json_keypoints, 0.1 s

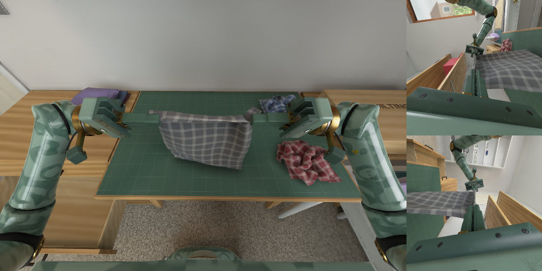R 391 -116 1085, 1 100 0, -34 0 94, 2. L 389 107 1086, -1 -100 0, 33 0 -94, 2. Base. Head 0 52. Camera 159 0 1323, 62 0 -78, 0 -100 0
{"right": {"points": [390.7, -236.0, 1084.5, 395.2, -116.0, 1074.5, 387.8, -116.0, 1095.1]}, "left": {"points": [389.5, 226.5, 1085.4, 392.4, 106.5, 1075.3, 385.2, 106.6, 1096.1]}, "base": [0.0, 0.0, 0.000], "head": [0.002, 0.901]}

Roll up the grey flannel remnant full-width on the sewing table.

{"right": {"points": [390.1, -236.0, 1087.9, 397.5, -116.1, 1079.0, 384.4, -115.9, 1095.9]}, "left": {"points": [390.1, 226.5, 1088.3, 396.6, 106.4, 1078.7, 381.9, 106.5, 1098.0]}, "base": [-0.1, 0.0, 0.000], "head": [0.002, 0.902]}
